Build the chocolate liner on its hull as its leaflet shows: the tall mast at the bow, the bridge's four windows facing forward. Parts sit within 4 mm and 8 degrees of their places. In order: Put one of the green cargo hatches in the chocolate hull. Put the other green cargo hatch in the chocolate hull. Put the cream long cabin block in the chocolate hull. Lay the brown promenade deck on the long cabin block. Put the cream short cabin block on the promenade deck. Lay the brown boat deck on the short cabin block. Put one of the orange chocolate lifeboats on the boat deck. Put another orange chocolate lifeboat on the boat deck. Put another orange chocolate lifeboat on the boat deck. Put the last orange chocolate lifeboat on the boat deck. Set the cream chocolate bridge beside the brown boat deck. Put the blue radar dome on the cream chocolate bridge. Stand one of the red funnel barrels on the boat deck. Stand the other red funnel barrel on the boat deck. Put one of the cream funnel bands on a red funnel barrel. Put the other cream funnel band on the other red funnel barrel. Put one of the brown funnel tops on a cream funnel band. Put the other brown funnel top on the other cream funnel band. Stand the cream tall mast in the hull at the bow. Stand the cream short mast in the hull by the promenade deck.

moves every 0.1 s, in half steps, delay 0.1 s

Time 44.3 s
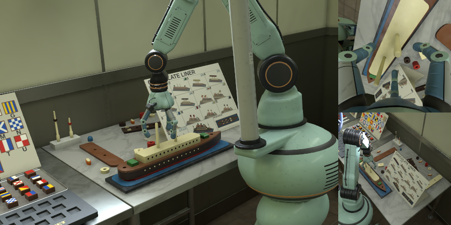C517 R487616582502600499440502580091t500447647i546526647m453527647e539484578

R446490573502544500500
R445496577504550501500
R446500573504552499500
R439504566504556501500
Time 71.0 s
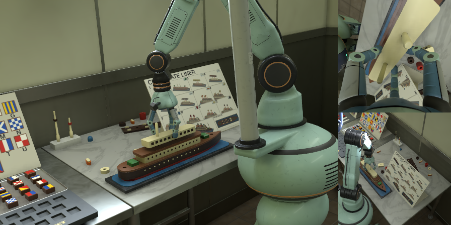C517 R493619582505600494436508577058t500461649i531518647m469517648e539485579

R500506500
hold
hold
hold
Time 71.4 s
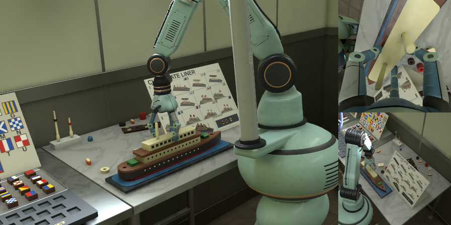C517 R493621582505600495436507577057t500461649i531517647m469517648e538485579

R500502500t500507499i499500500m501500500
Rt500501500i500500501m501500500
Rt500498500i502501500m498501500
Rt500495500i504501500m496501500
R500500500t500490498i510504499m490504499
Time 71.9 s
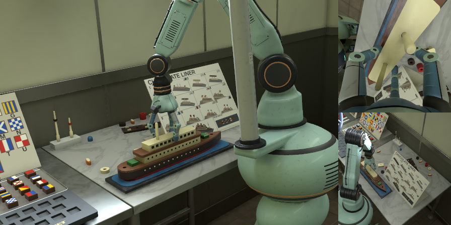C517 R493621582505600494436507576060t500459650i531519648m469519648e537486579

Rt500482496i521510498m481510498
Rt500488497i515508499m486508499
Rt500495498i508505499m492505499
Rt500501500i500501500
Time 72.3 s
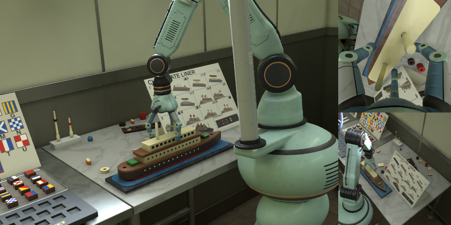C517 R493621582505600494436508576094t500444646i548527647m453527647e537486579

Rt500502500
Rm501500500
R500498500
R500490500
R500480500
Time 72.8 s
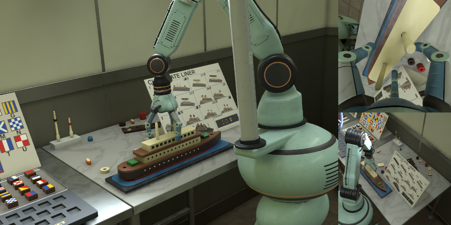C517 R493620582505600494436508576092t500446646i547527647m453527646e538485579

R500458500
R500432500500502500500
R490418514
R475416537500504498500
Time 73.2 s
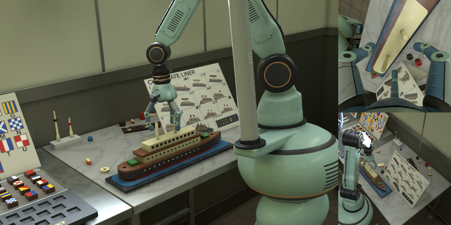C517 R492607583505600495437507577092t500446646i547527647m453527646e548480578

R456428557502506499500
R434444571502506500500
R420462576502506500500
R412474578502508500500
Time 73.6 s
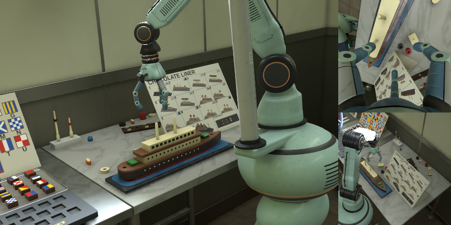C517 R481594595504600495440507580092t500446646i547527647m453527646e548480580

R411482580504508501500
R415488583504508501500
R424494589503510503500
R432502597503510503500
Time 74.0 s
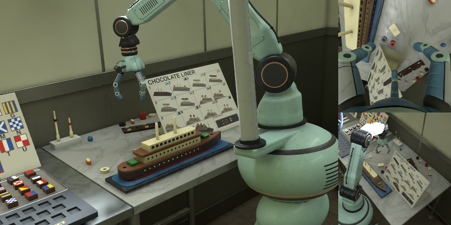C517 R460591616504600496446505584092t500446646i547527647m453527646e532491589

R450508605505510503500
R471516612505510503500
R493522616503510503500
R512528614503510503500
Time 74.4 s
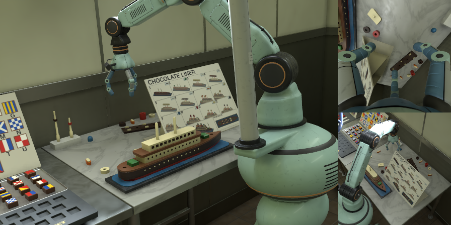C517 R454593640503600498452503588092t500446646i547527647m453527646e524503601

R527532611505510503500
R536538607505510503500
R540546602503508503500
R540554600504508501500
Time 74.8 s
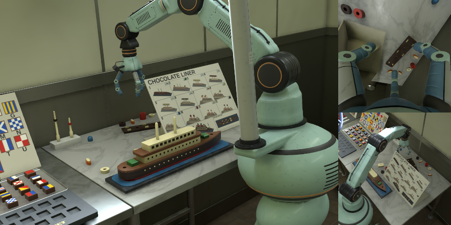C517 R460600661501600500458501591092t500446646i547527647m453527646e524508609

R536562593504508501500
R529574585503508503500
R520584571503508503500
R512592554502506500500
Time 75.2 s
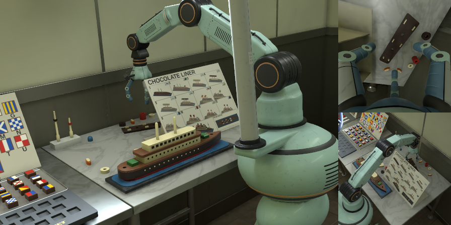C517 R467615681500600501464499593092t500446646i547527647m453527646e525519621

R505588538502506500500
R499572520
R498552508
R499538504502502500500
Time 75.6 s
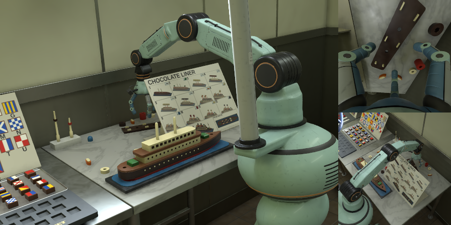C517 R468634688500600502467498594092t500446646i547527647m453527646e522535629

R500522502
R500510500
hold
hold
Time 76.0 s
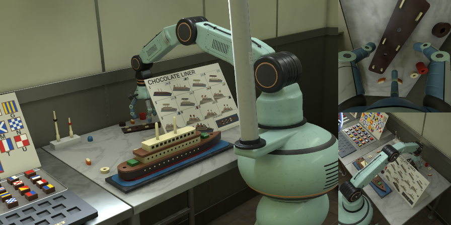C517 R468637689500600502468498595092t500446646i547527647m453527646e522537629

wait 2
R502506499
R505516497
R502528499
R500534500
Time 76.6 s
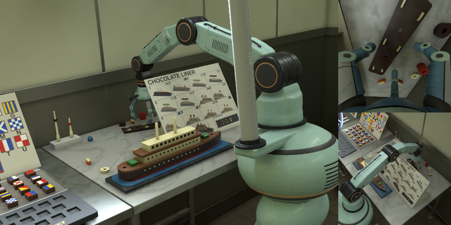C517 R469640688500600502468498595092t500446646i547527647m453527646e522538630

R500532500
R500526500
R500518500
R500510502
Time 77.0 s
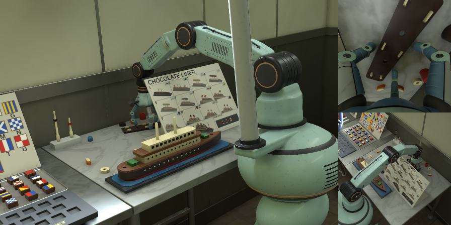C517 R469646688500600502468498595092t500446646i547527647m453527646e521541630

hold
R500506500
Rt500501501
hold
Rt500505500i496498500m504497500
hold
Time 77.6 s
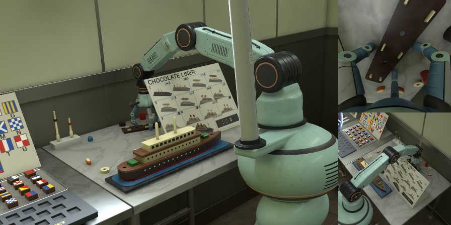C517 R469646688500600502468498595092t500446647i547527647m454527646e521542631

Rm504497500
Rt500505500i496497500m505497500
Rt500505500i496497500
Rt500505500i496497500
Rt500505500i496498500m504498500
Rt500505500i496498500m504498500
Rt500505500i495498500m504498500
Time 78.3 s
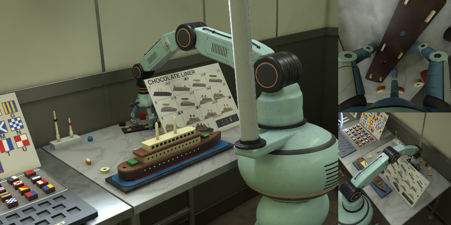C517 R469646688500600502468498595081t500449646i542524646m459524646e521542631

Rt500501500m504497500
Ri496498500m504497500
Ri496497500m504497500
Rt500502500i499499500m501499500
Rt500508500i492495499m509495499
Rt500515499i484491497m516491497
Rt500519498i480488495m521488495
R500504502
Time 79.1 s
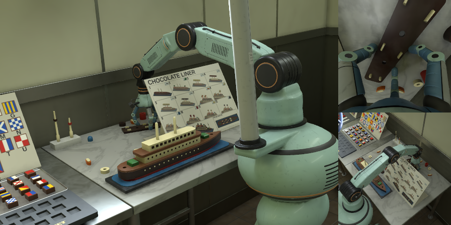C517 R469646688500600502468498595071t500450646i535521646m466521646e521542631

R500500502t500522497i486489495m514488495
R500494502
R500486500
R500482500m507489497
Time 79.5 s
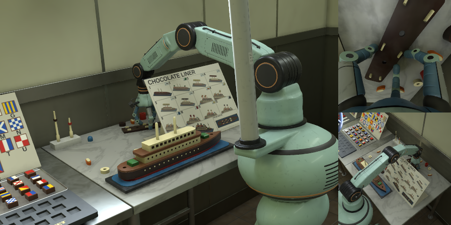C517 R469646688500600502468498595055t500452647i522519644m478519644e521541631

R498472500
R500464498
R500442498
R500418500
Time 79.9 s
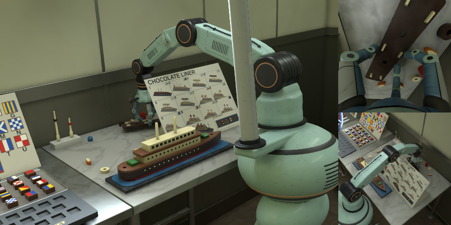C517 R469639688500600502468498595054t500453647i521520644m479520644e522535629

R500396498500496500500
R502388492500494500500
R500382482500490500500
R501384471500488500500
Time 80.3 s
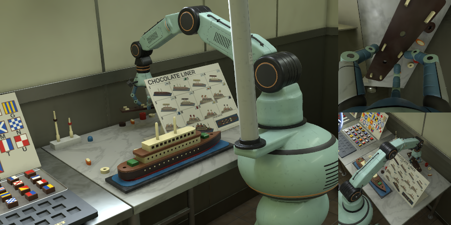C517 R469619688499600503466497594054t500453647i521520644m479520644e525525626

R498390456500486498500
R495398443500484498500
R492408430500484500500
R488416419500484500500
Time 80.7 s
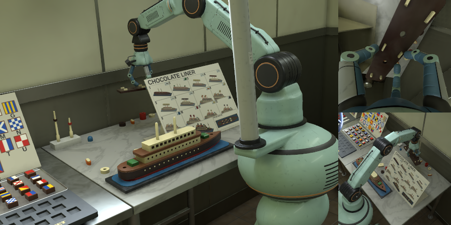C517 R468595679499600504456496590054t500453647i521520644m479520644e529510617

R487428408498484500500
R484438402498484500500
R486448396500484500500
R493458389500486500500
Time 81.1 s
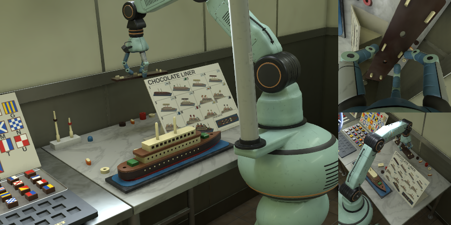C517 R465577656498600504444495583054t500453647i521520644m479520645e535494601

R504468386500488500500
R515478384500490500500i494487497m506488496
R529490386
R541502388498498500500
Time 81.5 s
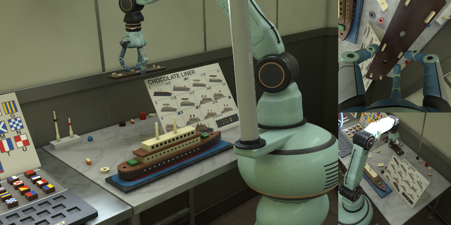C517 R466571634497600505437494578054t500453647i521520644m479520644e542486591

R550514393
R555526398
R554540404500500500500
R550554409
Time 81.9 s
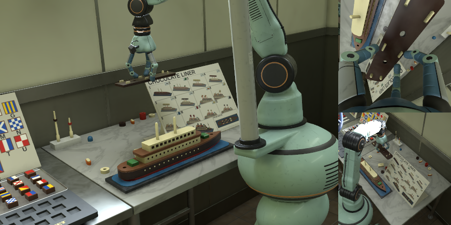C517 R477575608497600506437494577054t500453647i521520644m479520644e557477578

R541568423
R529578439
R515572462
R507560479
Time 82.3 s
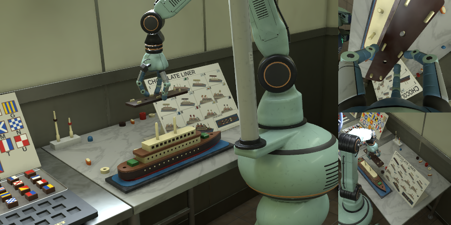C517 R485591592497600506437493577054t500453647i521520645m479520644e556477576

R504540493
R503528497
hold
R500502500
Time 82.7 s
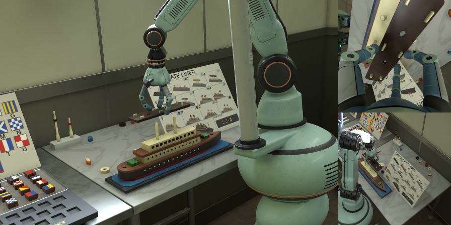C517 R486599591497600506437494577054t500453647i521520645m479520644e552478577

hold
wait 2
R503500497500500502500
R506500491
R512500484501500502500
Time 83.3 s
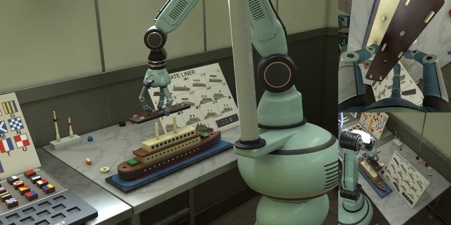C517 R486599590496600505437493577054t500453647i521520645m479520644e553478577

R516500477503500503500
R518500476
R520500476501500502500
R515500479503498503500i494487495m506487495
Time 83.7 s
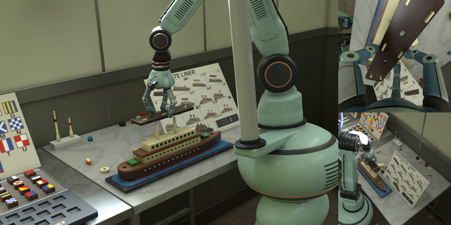C517 R489599586494600507437491577054t500453647i521520645m479520644e556477575

R512502482
R509502488
R504502493
R502504499
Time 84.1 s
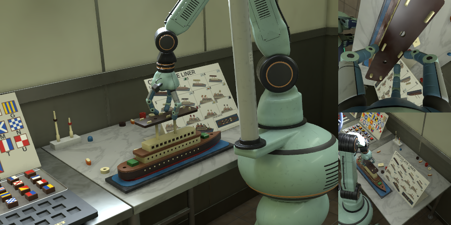C517 R492600582493599509436489576054t500453647i521520644m479520644e558476574

R502506500
R500508500
R500508500
R500506500
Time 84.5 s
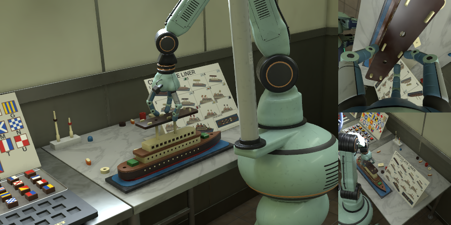C517 R492602582493599509436489576054t500453647i521520644m479520644e557476574

R500506500
R500504500
hold
hold
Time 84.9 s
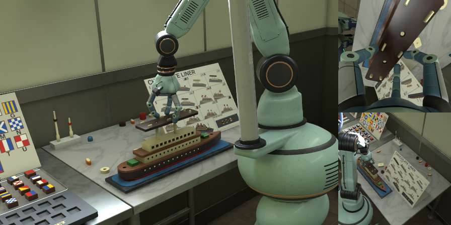C517 R492603582493599508436489576054t500453647i521520644m479520644e556477574

R500506500
R500516500
R500526500i495487496m505487496
R500534500
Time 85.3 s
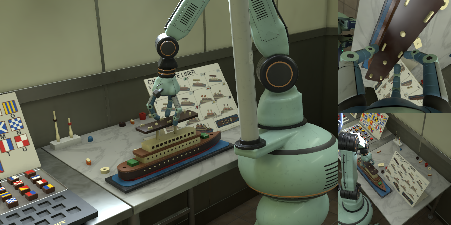C517 R492606582493599509436489576054t500453647i521520644m479520644e554478574

R498538500
R500538500
R500530500
R500524500
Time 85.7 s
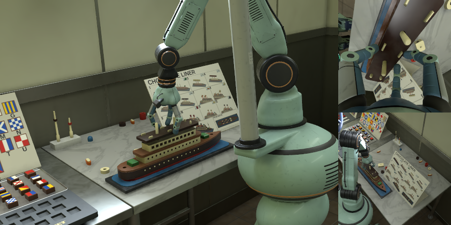C517 R492614582493599508436489576054t500453647i521520644m479520644e547480575

R500516500
hold
R500502500501500502500
hold
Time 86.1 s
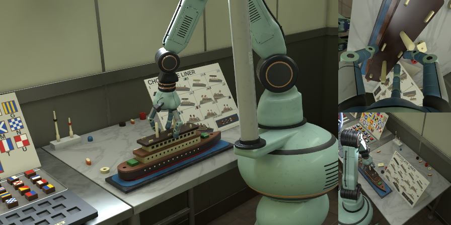C517 R492616582493599508436489576054t500453647i521520644m479520644e545481575

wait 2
Rt500510498i497494498m503494498
Rt500501500i500501500m501500500
Rt500498500i502501500m498501500
Rt500496500i504502500m496502500
